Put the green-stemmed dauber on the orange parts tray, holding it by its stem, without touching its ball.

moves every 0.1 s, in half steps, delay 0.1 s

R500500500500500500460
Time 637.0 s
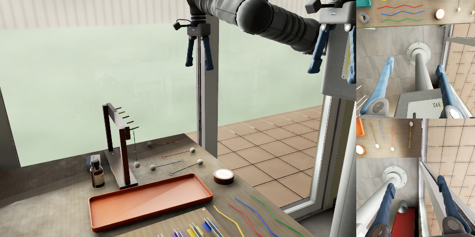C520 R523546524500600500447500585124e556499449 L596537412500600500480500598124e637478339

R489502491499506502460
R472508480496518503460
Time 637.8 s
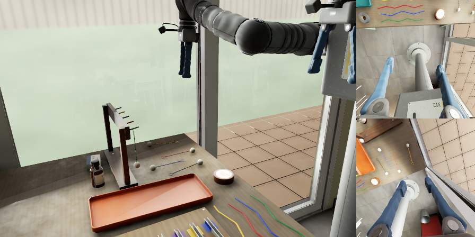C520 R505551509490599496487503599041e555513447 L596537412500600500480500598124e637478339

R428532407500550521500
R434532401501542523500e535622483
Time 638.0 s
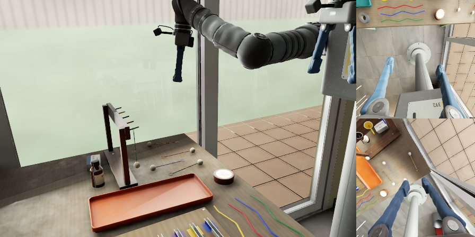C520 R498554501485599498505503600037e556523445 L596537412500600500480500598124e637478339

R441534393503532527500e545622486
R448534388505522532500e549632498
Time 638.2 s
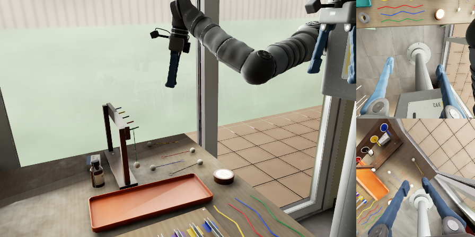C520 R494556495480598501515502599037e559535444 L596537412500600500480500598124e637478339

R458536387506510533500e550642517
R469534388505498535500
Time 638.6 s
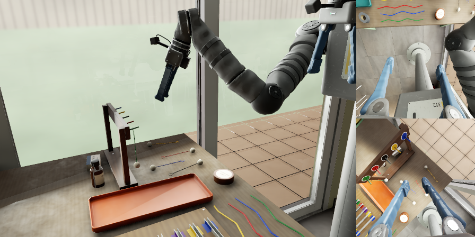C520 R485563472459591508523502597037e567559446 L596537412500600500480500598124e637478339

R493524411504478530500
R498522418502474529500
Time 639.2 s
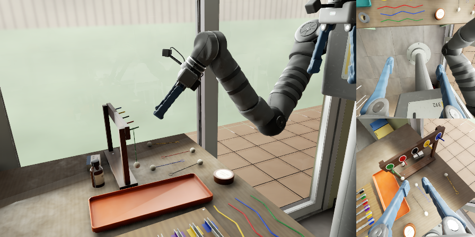C520 R484570449436576500501500600037e577583459 L596537412500600500480500598124e637478339

R514516423496466528500
R513512436497474521500
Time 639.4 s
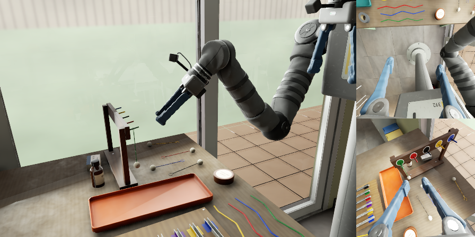C520 R485572442429570493490500600037e582588462 L596537412500600500480500598124e637478339

R509506459498484515500
hold
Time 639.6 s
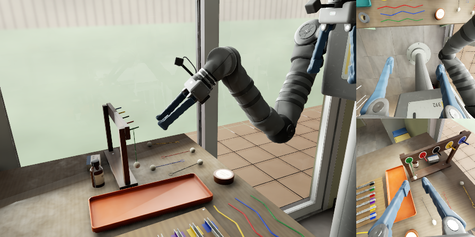C520 R486573437426566488484500599037e587592463 L596537412500600500480500598124e637478339

hold
R500500500
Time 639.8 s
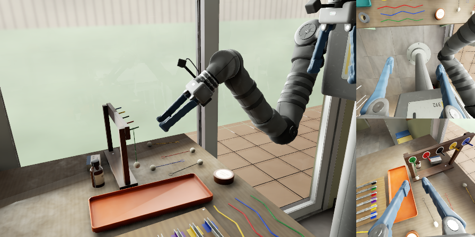C520 R487573435424564485481500598037e589593463 L596537412500600500480500598124e637478339

R500500500500498500500
hold
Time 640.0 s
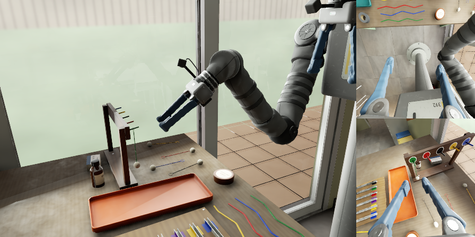C520 R487573435424564485481500598037e589593463 L596537412500600500480500598124e637478339

hold
R498504499500500500484e496502507
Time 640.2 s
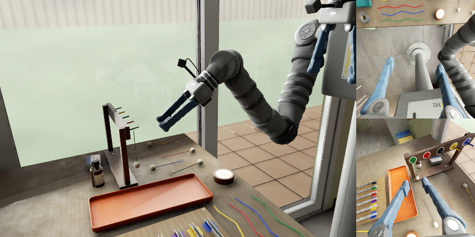C520 R487573435424564485480500598037e589593463 L596537412500600500480500598124e637478339

R487522499
R472542496
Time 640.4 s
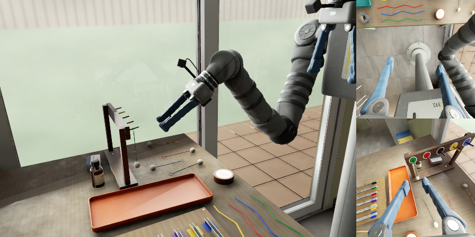C520 R486573435424564485480500598037e589593464 L596537412500600500480500598124e637478339

R457558494
R449562492498498499500
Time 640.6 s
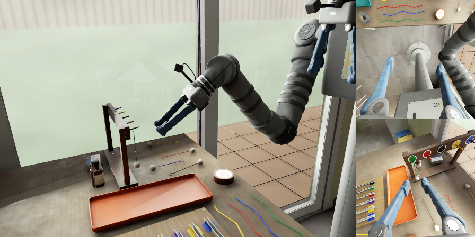C520 R484576434425564485480500598033e589594465 L596537412500600500480500598124e637478339

R441560490e489500512
R437554490e481496510
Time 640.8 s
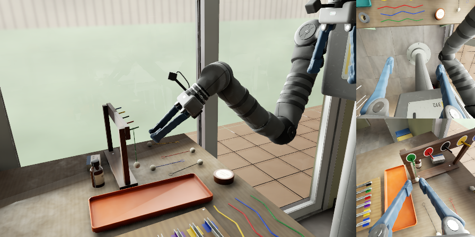C520 R479583433425564484480500598021e589594465 L596537412500600500480500598124e637478339

R441540490e478492506
R452528491
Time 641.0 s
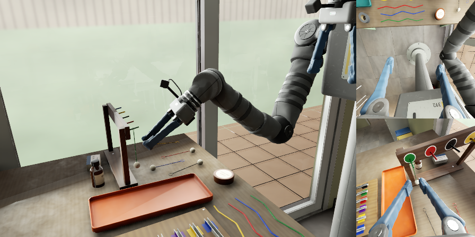C520 R474587433425565484480500598021e587594466 L596537412500600500480500598124e637478339

R465514492
R476508493
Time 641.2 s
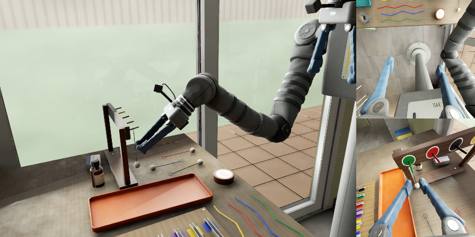C520 R469590432425565484480500598021e585592466 L596537412500600500480500598124e637478339

R486502497
hold
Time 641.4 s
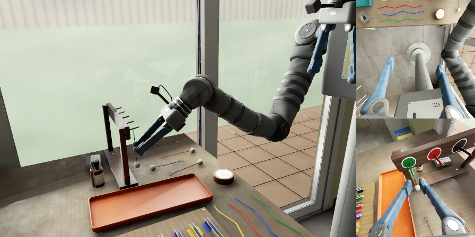C520 R467591431425564484479501598021e584591466 L596537412500600500480500598124e637478339

hold
R500500500500500500479
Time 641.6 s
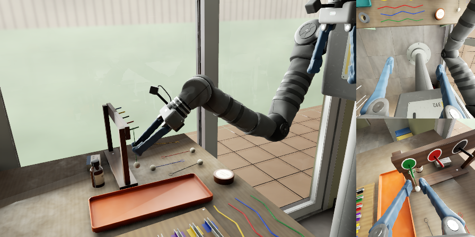C520 R466591431425564484479501598021e583591466 L596537412500600500480500598124e637478339

hold
hold
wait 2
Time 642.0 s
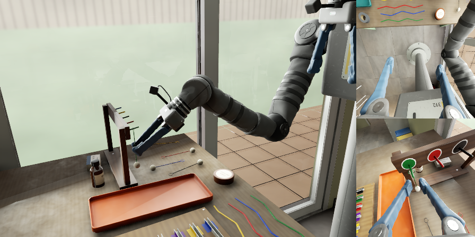C520 R466591431425564484479501598021e583591466 L596537412500600500480500598124e637478339

hold
hold
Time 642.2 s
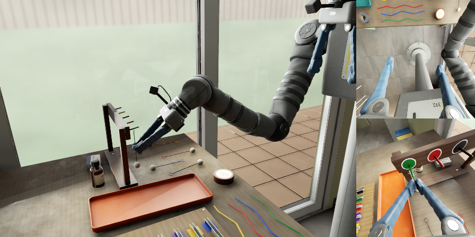C520 R466591431425564484479501598000e583591466 L596537412500600500480500598124e637478339

hold
R502496501
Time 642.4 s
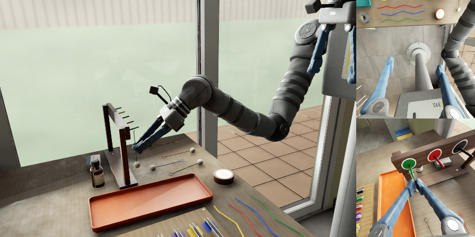C520 R466591431425564484479501598001e583591466 L596537412500600500480500598124e637478339

R505492503
R513490505
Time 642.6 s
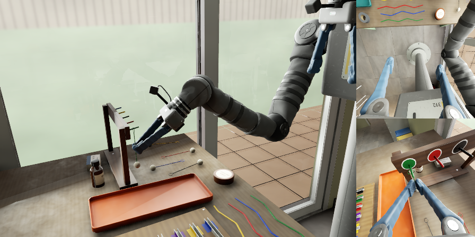C520 R466591431425564484479501598001e583591466 L596537412500600500480500598124e637478339

R522492510
R529494514
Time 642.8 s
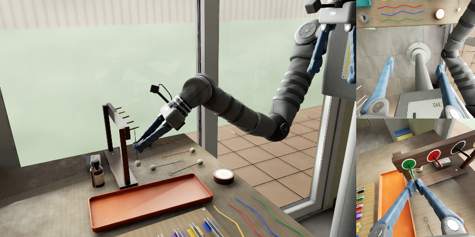C520 R467590431425564484479501598001e583591466 L596537412500600500480500598124e637478339

R532494513502498501500e518516513
R529498505506494501500e512514516
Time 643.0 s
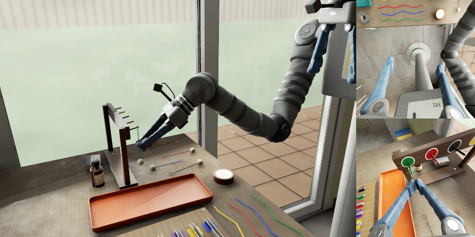C520 R470589433425564484479501598001e585593466 L596537412500600500480500598124e637478339

R524500495513486501500
R519504487524474502500
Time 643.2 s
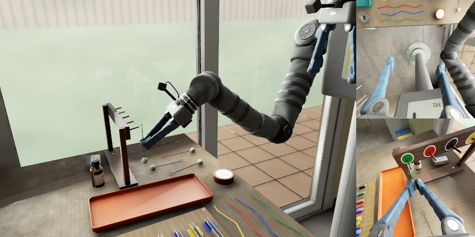C520 R472589434425564484478499598001e587594467 L596537412500600500480500598124e637478339

R516504484535464504500
R516506484542458503500
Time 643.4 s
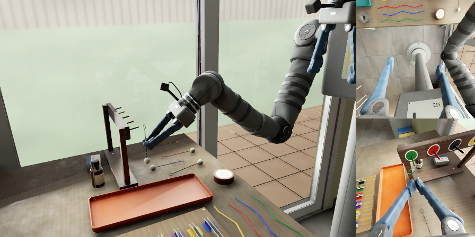C520 R474589433426565483472493596001e586595469 L596537412500600500480500598124e637478339

R516506484544456504500e469500542
R515508481544454504500e467498543
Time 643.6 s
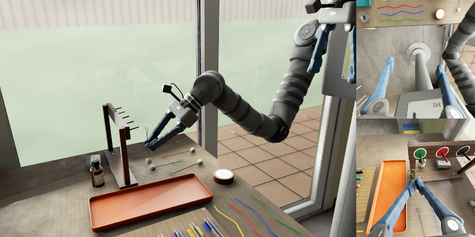C520 R475590431427566482463483591001e585595472 L596537412500600500480500598124e637478339

R515508481542454503500e465494542
R516510479543454501500e466490536
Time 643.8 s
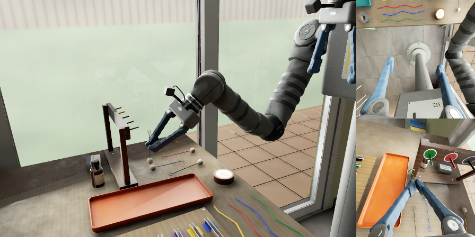C520 R477590429429568481448467579001e582595476 L596537412500600500480500598124e637478339

R515510481543454501500e464488535
R515512481543454501500e466486531
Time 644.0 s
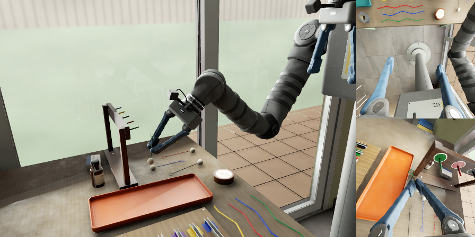C520 R479591428431570481438457566001e579594480 L596537412500600500480500598124e637478339

R515514478542454503500e465484529
R515514478542454503500e465482526
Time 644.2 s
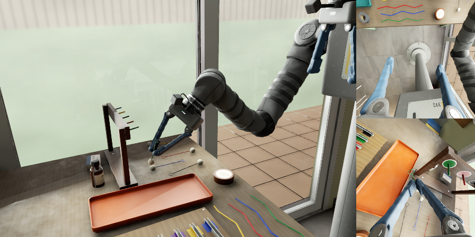C520 R480592426433572481430448549001e576593483 L596537412500600500480500598124e637478339

R515514478542456503500e464480523
R514514480542456503500
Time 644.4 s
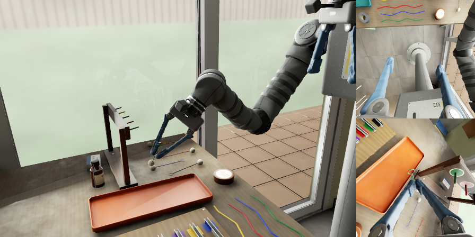C520 R481593424435574481425442531001e573592485 L596537412500600500480500598124e637478339

R512514479542454503500
R513516477543454501500
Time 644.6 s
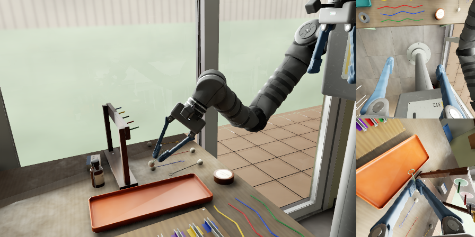C520 R483595422437576483422438512001e570590487 L596537412500600500480500598124e637478339

R512516479543454501500
R514516480543454501500e480480495
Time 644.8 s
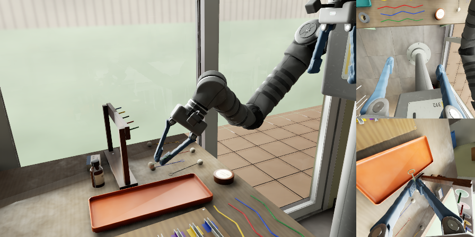C520 R484596420439578484422437492001e567588488 L596537412500600500480500598124e637478339

R513516482542454503500e484484491
R512516479542454503500
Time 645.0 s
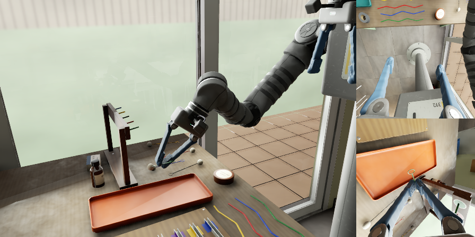C520 R485598418441579486425440472001e564585488 L596537412500600500480500598124e637478339

R511516481542456503500e486484488
R510516483542456503500e491486483
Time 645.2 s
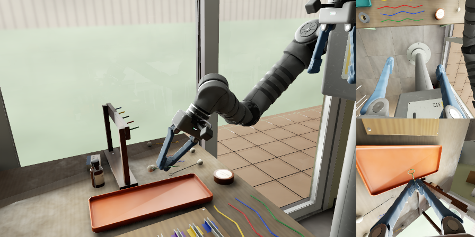C520 R486599416442581489431444454001e563584487 L596537412500600500480500598124e637478339

R509518484542454503500e492488486
R509518484542454503500e496492482
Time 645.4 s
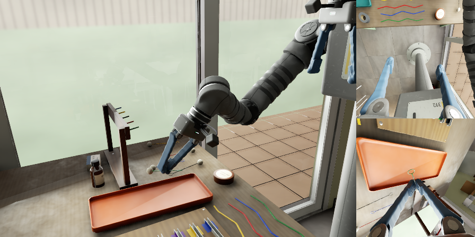C520 R487601415443581492439451438001e562583486 L596537412500600500480500598124e637478339

R508518486540454502500e497492485
R508516486540454502500
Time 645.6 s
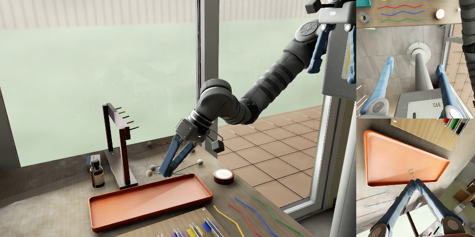C520 R488602413443582494450460423001e562582484 L596537412500600500480500598124e637478339

R506516490542454503500
R504516493542454503500e493490492
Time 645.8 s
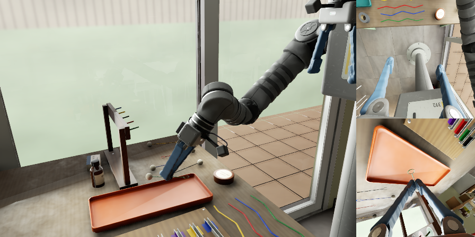C520 R488604412443582496459467415001e561581483 L596537412500600500480500598124e637478339

R505516496540456502500e498496492
R505512496533462503500
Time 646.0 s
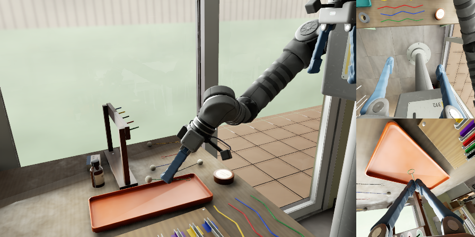C520 R489606411443582500476483404001e560579483 L596537412500600500480500598124e637478339

R502512497526472503500
R500522500
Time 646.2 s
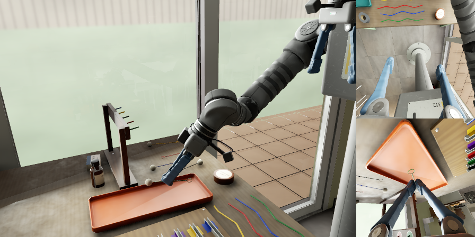C520 R489607411442582501489494401001e560579482 L596537412500600500480500598124e637478339

R500534500504494500500
R500538500
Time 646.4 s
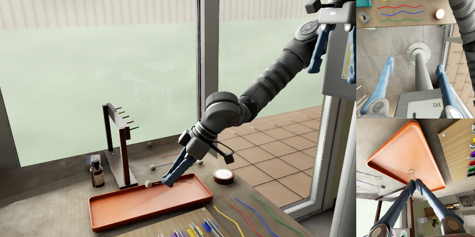C520 R489608410441581503495500400001e560579482 L596537412500600500480500598124e637478339

R500532500
R500522500
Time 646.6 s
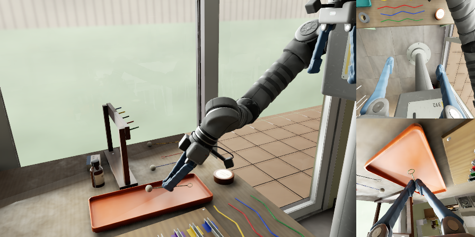C520 R489612410442581502496500400001e562581482 L596537412500600500480500598124e637478339

R502514501
hold
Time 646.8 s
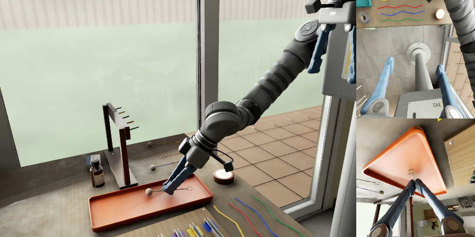C520 R489614410442581502496500400001e563582482 L596537412500600500480500598124e637478339

hold
hold
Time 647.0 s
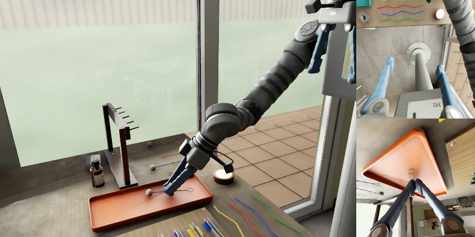C520 R489615411441581502496500400001e563582482 L596537412500600500480500598124e637478339

R499502497503500499510
R499498497503500499511
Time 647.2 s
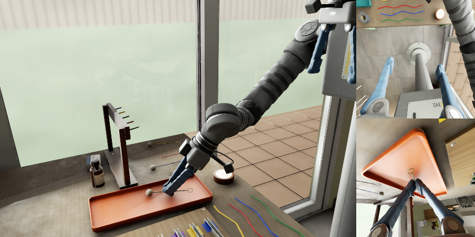C520 R489615411441581502496500400001e563582482 L596537412500600500480500598124e637478339

R499486497501500498500
R500468500501500498525
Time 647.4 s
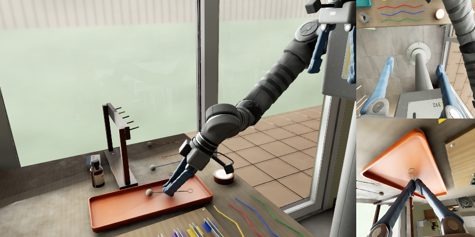C520 R489615410441581503496501400001e563582481 L596537412500600500480500598124e637478339

R500446500e473472503
R500430500500500500540e466462504
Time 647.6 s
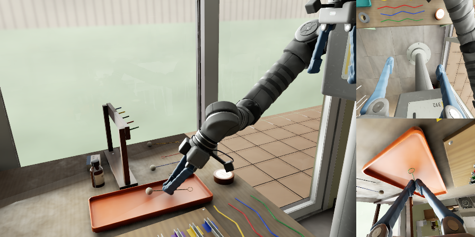C520 R489613410442581503496501400001e562581481 L596537412500600500480500598124e637478339

R498416499500500500540
R500412500499500497529
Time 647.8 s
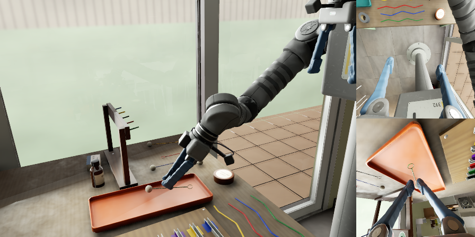C520 R489607410442581503496501400021e559578482 L596537412500600500480500598124e637478339

R501420498
R500438500
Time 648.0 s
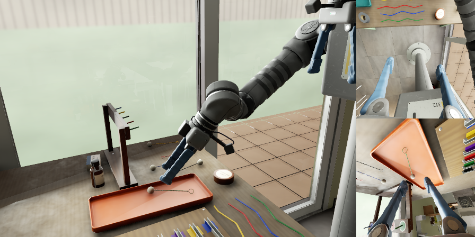C520 R489598410442581503496501400050e556574481 L596537412500600500480500598124e637478339

R499464502
hold
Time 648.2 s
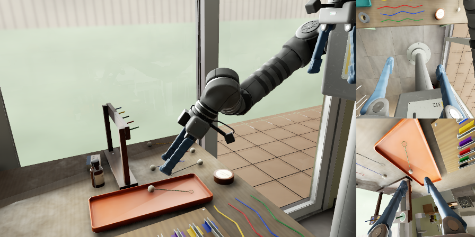C520 R489592410442582503496500400050e553570481 L596537412500600500480500598124e637478339

R500496500
hold
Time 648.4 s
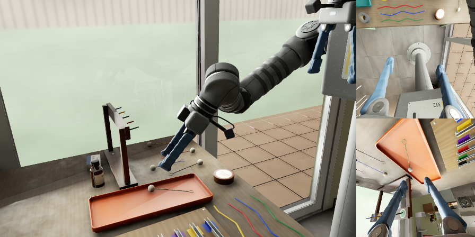C520 R489590410442582503496500400050e553569481 L596537412500600500480500598124e637478339

hold
hold
